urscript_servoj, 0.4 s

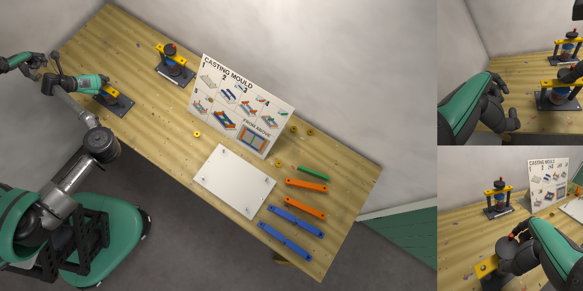R joints 84 25 -91 85 -142 95 -35, 614 -113 188, 47 14 -87, 28 -96 -1, 33, tips 16 14 124, 15 79 125, 6 45 63, -10 43 56, -22 42 51. L joints 55 39 -45 98 -127 64 -131, 581 88 233, 2 -45 -89, -100 5 -5, 19, tips 17 -23 106, 17 -70 108, 6 -43 74, -10 -40 66, -21 -39 59. Torso joints 327. Base. Camera 78 -736 1282, 32 7 -95, 22 -98 0
servoj([1.4622, 0.4283, -1.5838, 1.4907, -2.4835, 1.6552, -0.6058]) # right
rq_move(167) # right
set_thumb([0.016, 0.014, 0.124]) # right
set_index([0.015, 0.079, 0.125]) # right
set_middle([0.006, 0.045, 0.063]) # right
set_ring([-0.010, 0.043, 0.056]) # right
set_little([-0.022, 0.042, 0.051]) # right
servoj([0.9516, 0.6734, -0.7922, 1.7145, -2.2151, 1.1189, -2.2824]) # left
rq_move(205) # left
set_thumb([0.017, -0.023, 0.106]) # left
set_index([0.017, -0.070, 0.108]) # left
set_middle([0.006, -0.043, 0.074]) # left
set_ring([-0.010, -0.040, 0.066]) # left
set_little([-0.021, -0.039, 0.059]) # left
set_torso([0.327])
set_base([0.000, 0.000, 0.0000])

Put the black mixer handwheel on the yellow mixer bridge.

servoj([1.4529, 0.4265, -1.5904, 1.4840, -2.4907, 1.6444, -0.5990]) # right
rq_move(205) # right
set_thumb([0.016, 0.018, 0.124]) # right
set_index([0.015, 0.075, 0.125]) # right
servoj([0.9530, 0.6733, -0.7919, 1.7141, -2.2139, 1.1204, -2.2826]) # left
rq_move(204) # left
set_thumb([0.017, -0.022, 0.107]) # left
set_little([-0.021, -0.039, 0.060]) # left
